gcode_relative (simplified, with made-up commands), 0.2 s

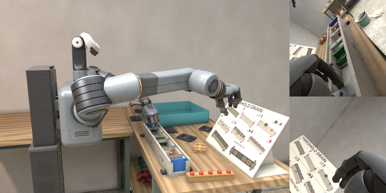R 588 -343 329, 45 22 -87, 79 37 50, 31, tips 17 23 124, 26 71 124, 6 70 124, -13 40 66. L 464 229 71, 21 -7 -98, -19 98 -11, 8, tips 16 -30 124, 25 -63 125, 6 -45 66, -13 -43 58. Base. Camera 56 -1111 565, 25 94 -21, 97 -25 0

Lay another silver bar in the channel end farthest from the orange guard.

T2 G91 G1 X0.1 Y0.0 Z-4.9 A0.0 B0.0 C0.0 S0.0
